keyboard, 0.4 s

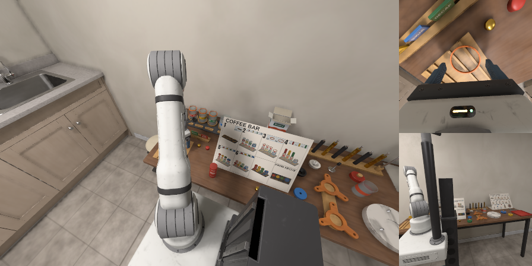R -102 706 587, 0 100 0, 59 0 -81, 96. Base. Head -66 47. Camera 757, 0 73 68, 100 0 0

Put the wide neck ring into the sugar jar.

> f20
